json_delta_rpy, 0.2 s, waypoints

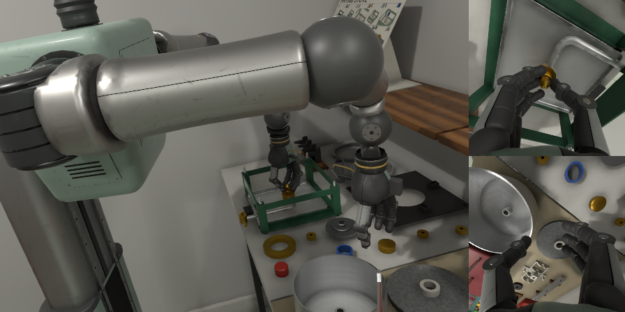R 525 8 956, -1 -1 -100, 62 79 -2, 49, tips 0 -35 145, 23 32 146, 0 33 146, -23 33 147. L 373 406 876, 0 0 -100, -85 -53 0, 14, tips 0 13 145, 23 -10 147, 0 -18 147, -23 -10 147. Base. Camera 338 -659 1448, -9 92 -38, 99 3 -17

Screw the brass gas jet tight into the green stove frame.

{"right": {"position": {"x": 0.2, "y": 0.0, "z": -0.1}, "thumb": {"thumb_x": 0.0, "thumb_y": -0.6, "thumb_z": 0.0}, "index": {"index_x": 0.0, "index_y": 0.0, "index_z": 0.1}, "middle": {"middle_x": 0.0, "middle_y": 0.4, "middle_z": 0.1}, "ring": {"ring_x": 0.0, "ring_y": 0.3, "ring_z": -0.3}}, "left": {"position": {"x": 0.6, "y": -0.1, "z": -0.1}, "rotation": {"roll": 0.1, "pitch": 0.0, "yaw": 3.6}, "grip": 0.00, "thumb": {"thumb_x": 0.0, "thumb_y": -0.6, "thumb_z": -0.4}, "index": {"index_x": 0.0, "index_y": 3.7, "index_z": 0.0}, "middle": {"middle_x": 0.0, "middle_y": 2.5, "middle_z": -0.5}, "ring": {"ring_x": 0.0, "ring_y": 3.7, "ring_z": 0.0}}, "base": {"forward": 0.0, "left": -0.1, "turn_left": 0.0}}
